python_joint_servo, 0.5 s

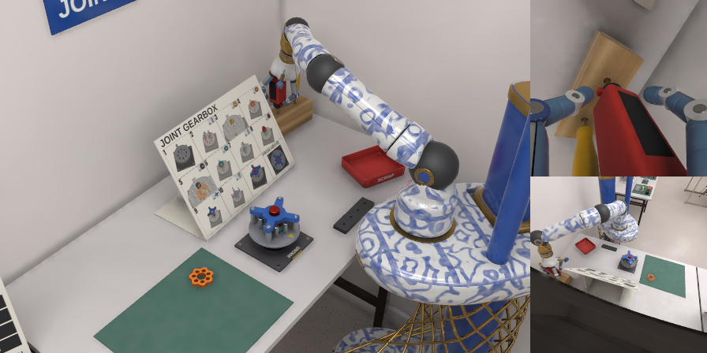R joints 47 66 -61 59 65 69 -45, 283 -631 135, 16 -22 -96, 57 -78 27, 62, tips 0 -38 147, 33 20 147, -34 20 147. Torso joints 580. Base. Camera 662 1025 1148, -16 -77 -62, -98 20 0
arm.servo_j([0.824, 1.145, -1.059, 1.027, 1.133, 1.203, -0.793])
arm.gripper.move(0.062)
arm.move_thumb(0.000, -0.038, 0.147)
arm.move_index(0.033, 0.020, 0.147)
arm.move_middle(-0.034, 0.020, 0.147)
torso.move(0.580)
base.move(0.000, 0.000, 0.000)

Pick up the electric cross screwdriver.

arm.servo_j([0.825, 1.146, -1.059, 1.026, 1.133, 1.203, -0.792])
arm.gripper.move(0.044)
arm.move_thumb(0.000, -0.030, 0.146)
arm.move_index(0.029, 0.016, 0.147)
arm.move_middle(-0.023, 0.014, 0.146)
